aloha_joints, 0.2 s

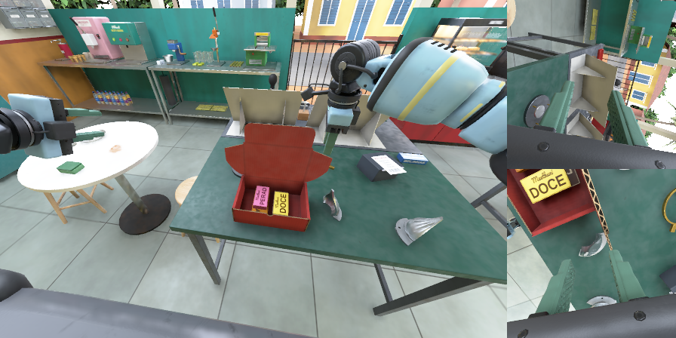R joints 121 21 -89 67 -85 99 -33, 592 -148 1109, 3 -4 -100, 98 -18 3, 40. L joints 17 70 29 128 58 -64 -67, 490 452 1187, 92 -2 -40, 39 -12 91, 40. Torso joints 464. Base. Head 8 42. Camera 160 12 1387, 73 10 -67, 13 -99 0
[0.300, 1.228, 0.509, 2.240, 1.008, -1.113, -1.168, 0.36, 2.103, 0.364, -1.552, 1.174, -1.479, 1.733, -0.577, 0.37, 0.464, 0.000, 0.000, 0.000, 0.132, 0.740]

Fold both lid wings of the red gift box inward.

[0.262, 1.095, 0.432, 2.227, 0.896, -0.949, -1.231, 0.36, 2.096, 0.336, -1.556, 1.096, -1.482, 1.740, -0.692, 0.37, 0.463, 0.000, 0.000, 0.000, 0.131, 0.740]
